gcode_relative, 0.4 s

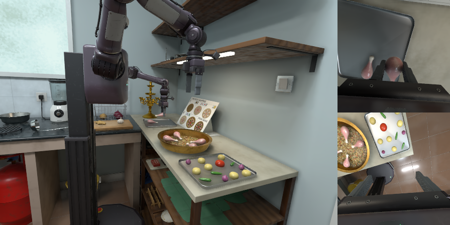R 421 -290 374, 0 0 -100, 0 -100 0, 110. L 419 500 110, 0 0 -100, 21 -98 -1, 41. Base. Camera 203 -962 410, 18 97 -19, 98 -17 5

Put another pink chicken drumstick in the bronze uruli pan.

T2 G91 G1 X37.2 Y-86.4 Z0.5 A0.2 B0.0 C6.5 S38.9
